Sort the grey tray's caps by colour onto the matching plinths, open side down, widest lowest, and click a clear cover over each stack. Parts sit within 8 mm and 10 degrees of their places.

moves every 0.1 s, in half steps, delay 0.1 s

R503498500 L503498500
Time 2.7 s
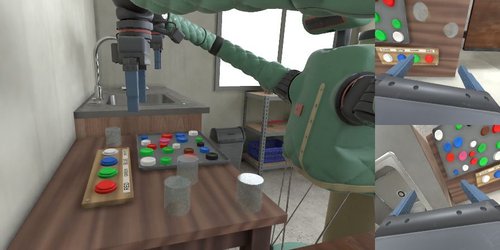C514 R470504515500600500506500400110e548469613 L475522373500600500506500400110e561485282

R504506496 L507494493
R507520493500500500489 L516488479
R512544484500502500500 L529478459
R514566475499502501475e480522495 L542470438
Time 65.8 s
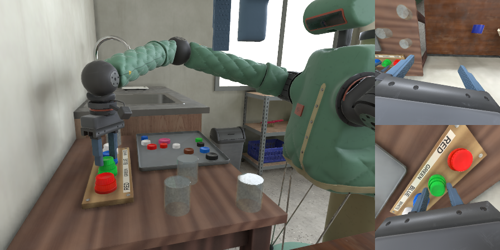C514 R448564398500600500463500407045e494484515 L513496315500600500506500400110e611497261

R506466505
R522462517
R543472533
R565480550e508482548
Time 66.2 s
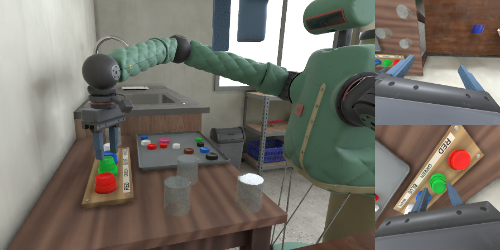C514 R449559399500600500463500407045e494481517 L512496315500600500506500400110e611497261

R583490564e512480562
R591498569e512484567
R591502569e512492565
R591506569e515492564
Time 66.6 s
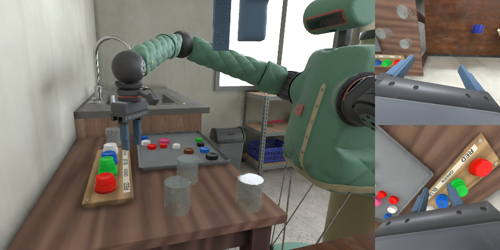C514 R465557411499600500463499407045e498475532 L513496316500600500506500400110e611497261

R591510569e516494560
R591510569e516496560
R591512569e516500557
R590514570e519500557
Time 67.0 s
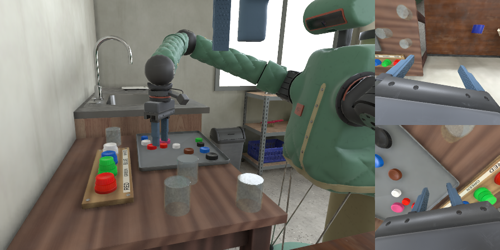C514 R484559425499600500463499407045e502472547 L513496315500600500506500400110e611497261

R590516570e518502554
R590518568e517506553
R590522568e518506551
R583524564e516508544
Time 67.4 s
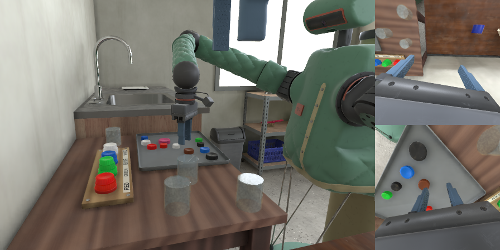C514 R502563440499600500463499407045e507471561 L513496315500600500506500400110e611497261

R574526556e512512538
R550524537e503514521
R528522523e497516506
R510512509e496512499
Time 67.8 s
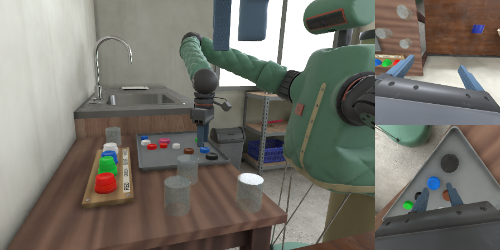C514 R517569450499600500463499407045e511472569 L513496316500600500506500400110e611497261

Re496508496
R503498503
hold
hold
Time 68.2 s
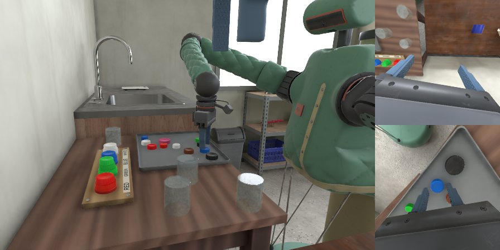C514 R518571451499600500463500407045e511472570 L512496315500600500506500400110e611498261

hold
R501512501
R501524501
R501520501
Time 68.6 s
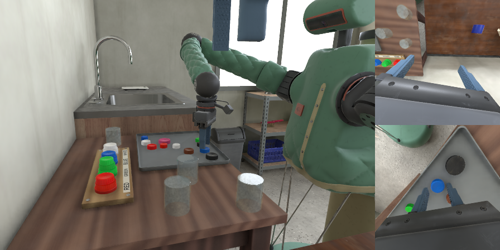C514 R518571452500600500463500407045e510473570 L513496315500600500506500400110e611498261

R501510501
hold
hold
R501496501500500500486
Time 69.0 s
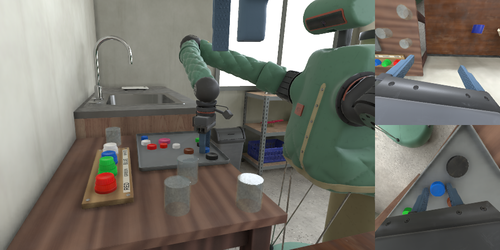C514 R518575452500600500463500407045e509475569 L512496315500600500506500400110e611498261

hold
hold
hold
hold
R501498501500500500495
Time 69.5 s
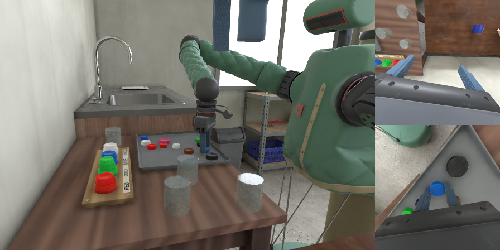C514 R518575451500600500463500407035e509475569 L513496315500600500506500400110e611498261

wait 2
R503482503
R499468501
R483460492e503488494
R461462484500498500500e498488485
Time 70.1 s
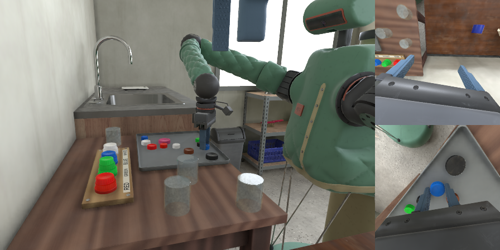C514 R518571451500600500463500407035e510474570 L513496315500600500506500400110e611498261

R435466471e490494475
R417472463500498500500e483504465
R407474459e478508459
R407478459499498501500e477510457
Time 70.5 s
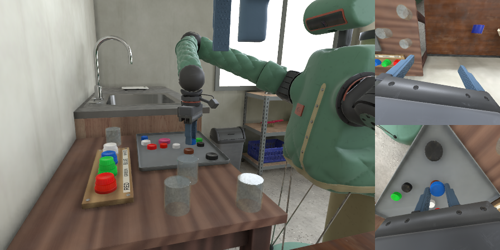C514 R503565445501600500464501407035e509472566 L512496315500600500506500400110e611498261

R404480460e473516452
R404484460499498501500e473516449
R406486458e473516443
R404486457499498501500e473518441
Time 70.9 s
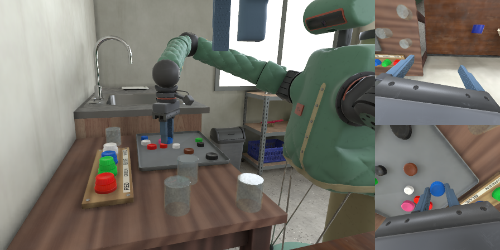C514 R483561436501600500465500406035e505473558 L512496315500600500506500400110e611497261

R404488457
R404490460501498501500
R406492461501498501500
R407494459499498501500e474528428
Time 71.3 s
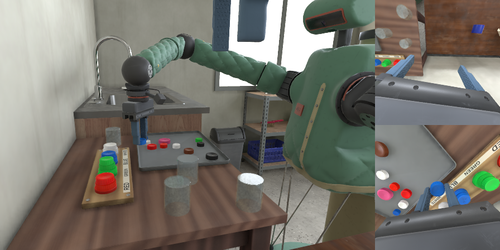C514 R462559426501600501466501406035e500476546 L512496315500600500506500400110e611497261

R413502462499498501500e477528430
R420504466e478530432
R448512477
R474514490
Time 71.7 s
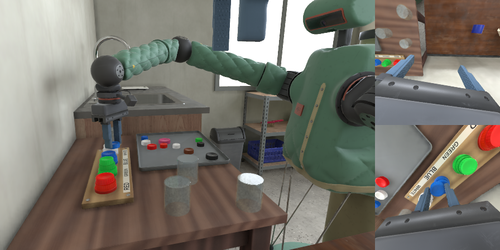C514 R445560419501600500467501405035e496481534 L512496315500600500506500400110e611497261

R491508498
hold
R503498503
hold
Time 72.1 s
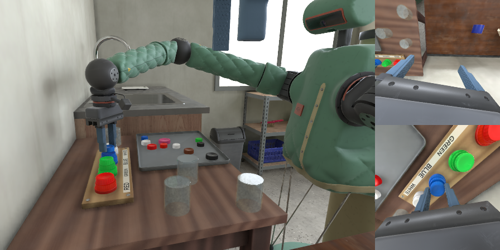C514 R443562418500600500467500405035e495483531 L513496316500600500506500400110e611497261

hold
hold
R501502501
R501506501
R501506501
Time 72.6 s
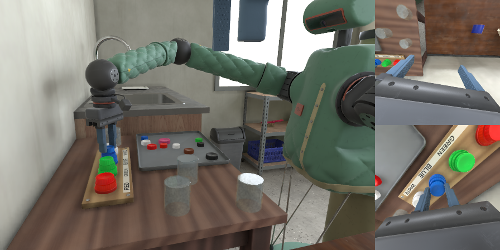C514 R443563418500600500467500405035e495483531 L513496315500600500506500400110e611497261

R501502501499498501510
hold
R503496503500500500500
hold
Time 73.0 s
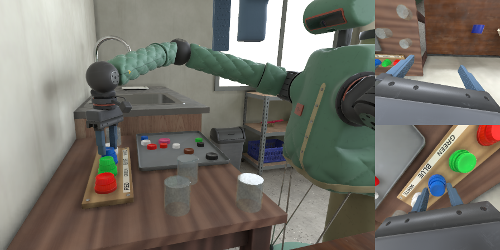C514 R442564418500600500468500405045e495484532 L513496315500600500506500400110e611497261

hold
R501498501
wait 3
R501482501
R503466506
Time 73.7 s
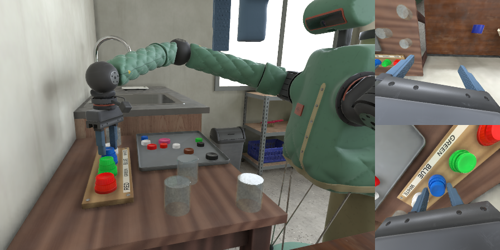C514 R443564418500600500468500405045e495484531 L513496315500600500506500400110e611497261

R508462521
R516470542
R525480568500498500500e514490556
R531492588e518494573
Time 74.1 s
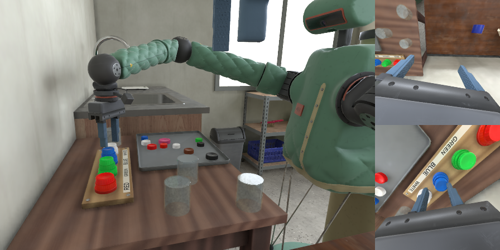C514 R444558422500600500468500405045e496481536 L513496315500600500506500400110e611497261

R536504600500498500500e520502583
R535510599e521508584
R536514600500498500500e524512584
R536518597e527514581
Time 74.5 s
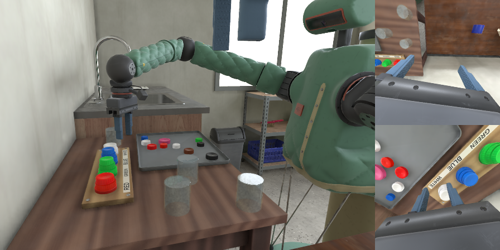C514 R451559443500600500469499405045e503479559 L513496316500600500506500400110e611497261

R536524597501498499500e528518579
R535526593e528520574
R531530588500498500500e528524571
R528532576500498500500e523526558
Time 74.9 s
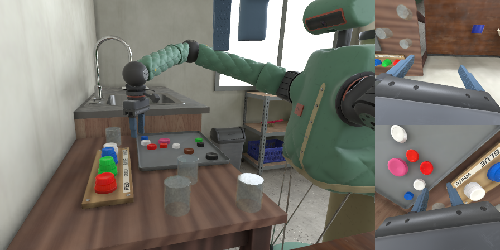C514 R458564460500600500471500404045e509481573 L513496315500600500506500400110e611498260

R520530550e512522532
R510522525
R503512508
hold
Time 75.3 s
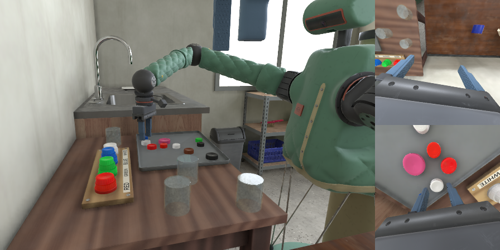C514 R462570471500600500471500404045e513484583 L513496315500600500506500400110e611498260

hold
hold
R503510503
R501524501
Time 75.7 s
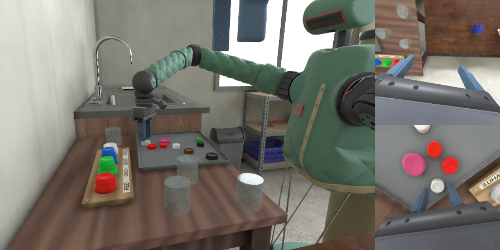C514 R462571471500600500471500404045e514484583 L513496315500600500506500400110e611498261

R501522501
R501510501
hold
hold
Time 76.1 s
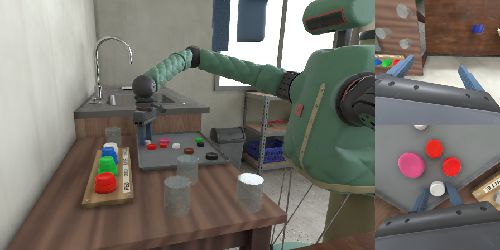C514 R462575471500600500471500404045e513487583 L512496315500600500506500400110e611498261

R501498501500500500486
hold
hold
hold
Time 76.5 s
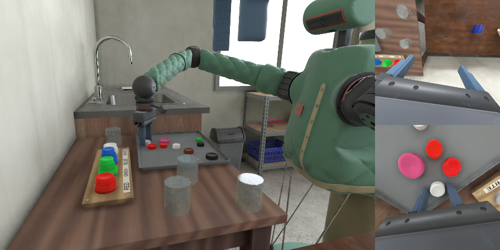C514 R462575471500600500471500404039e513487583 L513496315500600500506500400110e611498260

hold
hold
R501480501500500500495
R497464497
R483452477
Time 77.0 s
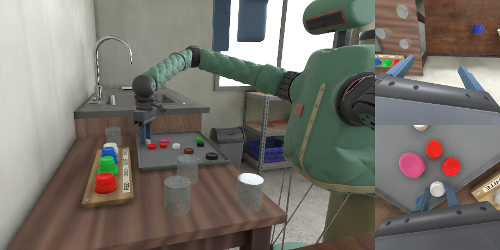C514 R462573471500600500471500404035e513486583 L512496315500600500506500400110e611498260

R469450453e473482443
R454454432e462484423
R443460419e457490410
R440470414e455496400
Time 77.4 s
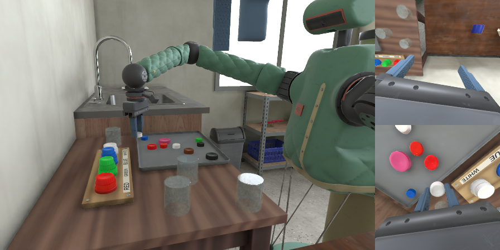C514 R454564460501600500471500404035e509482574 L513496315500600500506500400110e611498260

R442476415
R443484417
R450494428
R468506452
